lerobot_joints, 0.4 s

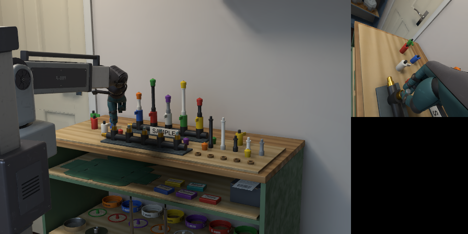R joints 6 82 97 27 -52 -48, 714 6 938, 4 -1 -100, 86 51 3, 4, tips 15 37 122, 23 56 122, 7 56 123, -8 29 64, -17 31 56. Torso joints 711. Base. Camera -946 -863 1384, 92 33 -23, 34 -94 -1
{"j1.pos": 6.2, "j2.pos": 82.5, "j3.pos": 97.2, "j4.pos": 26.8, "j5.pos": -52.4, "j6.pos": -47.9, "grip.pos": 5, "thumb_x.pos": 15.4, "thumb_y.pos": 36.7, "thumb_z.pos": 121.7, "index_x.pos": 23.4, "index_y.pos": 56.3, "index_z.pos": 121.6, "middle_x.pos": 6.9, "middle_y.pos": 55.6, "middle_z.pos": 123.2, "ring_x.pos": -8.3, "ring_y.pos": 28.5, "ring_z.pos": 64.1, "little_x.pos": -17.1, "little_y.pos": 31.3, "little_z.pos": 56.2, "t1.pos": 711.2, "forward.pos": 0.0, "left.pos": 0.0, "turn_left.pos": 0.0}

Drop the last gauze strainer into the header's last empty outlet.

{"j1.pos": 6.3, "j2.pos": 81.8, "j3.pos": 98.2, "j4.pos": 27.0, "j5.pos": -51.8, "j6.pos": -48.3, "grip.pos": 0, "thumb_x.pos": 14.9, "thumb_y.pos": 46.7, "thumb_z.pos": 118.2, "index_x.pos": 22.4, "index_y.pos": 51.7, "index_z.pos": 120.7, "middle_x.pos": 6.0, "middle_y.pos": 49.6, "middle_z.pos": 120.2, "ring_x.pos": -7.8, "ring_y.pos": 29.0, "ring_z.pos": 63.5, "little_x.pos": -15.7, "little_y.pos": 30.5, "little_z.pos": 57.7, "t1.pos": 711.2, "forward.pos": 0.0, "left.pos": 0.0, "turn_left.pos": 0.0}
